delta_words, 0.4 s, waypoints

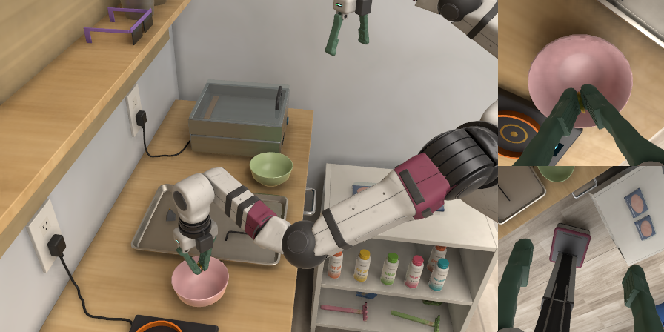R 242 462 1125, 0 100 0, 81 0 58, 100. L -116 825 731, 0 100 0, 81 0 59, 2. Camera 1798, 0 60 80, 100 0 0

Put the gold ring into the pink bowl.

R right 0 L down 31 near 1 tipaway 0 close 2
